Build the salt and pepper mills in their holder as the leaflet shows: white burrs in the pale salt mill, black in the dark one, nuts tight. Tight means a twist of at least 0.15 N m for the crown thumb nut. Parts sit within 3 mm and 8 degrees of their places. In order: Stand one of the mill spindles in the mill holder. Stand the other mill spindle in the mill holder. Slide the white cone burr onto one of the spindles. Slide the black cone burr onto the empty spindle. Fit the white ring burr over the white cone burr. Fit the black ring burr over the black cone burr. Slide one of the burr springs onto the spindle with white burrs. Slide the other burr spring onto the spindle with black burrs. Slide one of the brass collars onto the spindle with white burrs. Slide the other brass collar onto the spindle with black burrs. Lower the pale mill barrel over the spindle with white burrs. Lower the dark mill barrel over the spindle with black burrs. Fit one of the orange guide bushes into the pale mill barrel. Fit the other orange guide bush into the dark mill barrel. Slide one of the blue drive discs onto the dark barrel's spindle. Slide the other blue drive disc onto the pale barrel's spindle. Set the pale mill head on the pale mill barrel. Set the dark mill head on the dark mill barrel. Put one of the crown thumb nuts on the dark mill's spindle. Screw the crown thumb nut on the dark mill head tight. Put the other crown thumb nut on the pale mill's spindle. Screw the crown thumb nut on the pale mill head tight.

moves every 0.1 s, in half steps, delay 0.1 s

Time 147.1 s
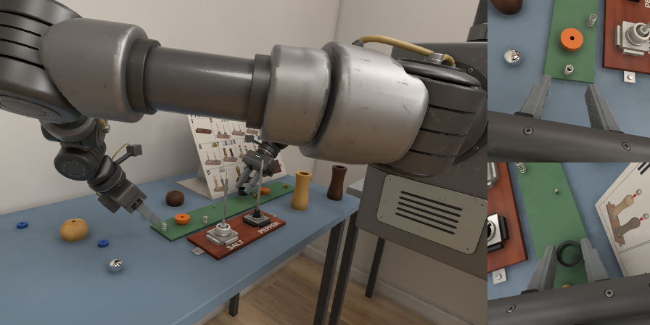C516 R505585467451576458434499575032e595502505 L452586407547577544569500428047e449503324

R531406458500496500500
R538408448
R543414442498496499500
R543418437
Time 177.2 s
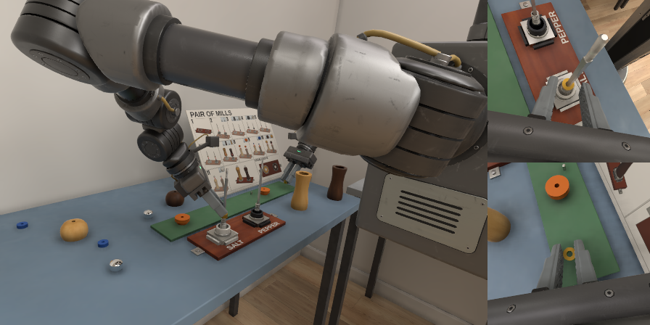C516 R543587501452577458434500575016e633503513 L491576407562577516524500403030e451491337

R477416428500502500500e505454496 L456442455500498500500
R471426415e493460495 L466444447
R469438408e479466495 L475452449
R468444405 L481462458498502499500
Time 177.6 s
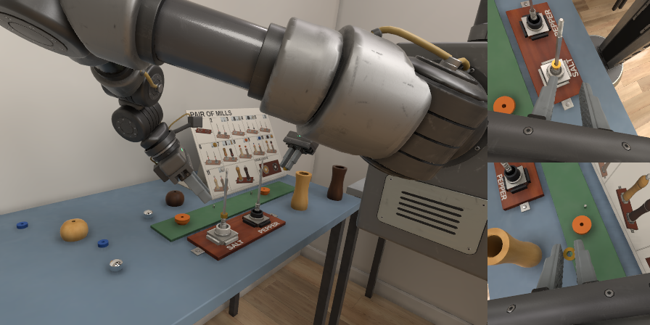C516 R538571484451577459435500576016e632495512 L483565397562577517526501403030e452484325

R465448403497502501500 L489474470e502494472
R465452400 L494484481500502500500e501504481
R463454399 L497492491500502500500e500504490
R461454398500498500500
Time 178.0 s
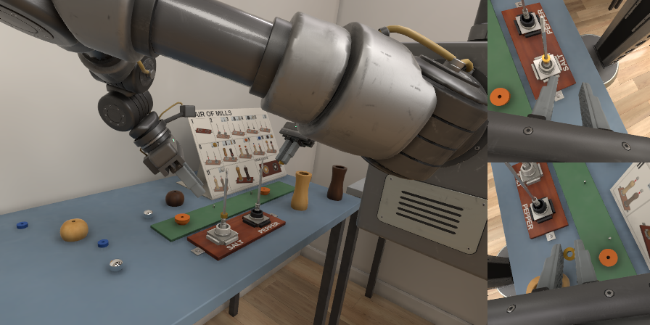C516 R531561464451577458436500577016e623489511 L481561392562577516524500403030e452483320

R462454401
R464456405500498500500e428458474 L500500500
R469462415
R474468429499498502500
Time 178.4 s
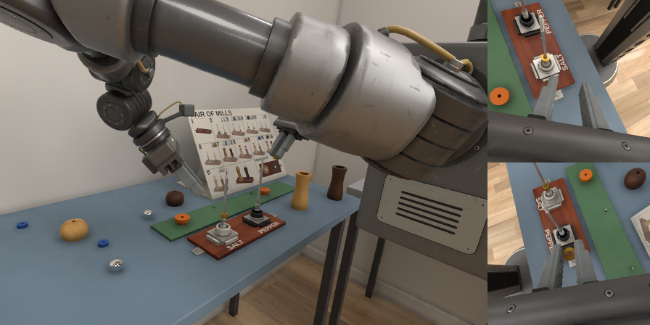C516 R523552444452577458435500576016e608481506 L481561392562577515524500403030e452483320

R482476449
R490484469500498500500
R496492485
hold
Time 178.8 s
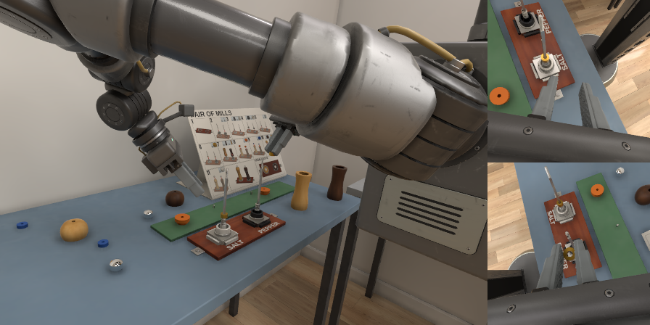C516 R521549436452577458434500575016e602479503 L481561392562577515524500403030e452483320

hold
hold
R485500490
R472502478
R468506473
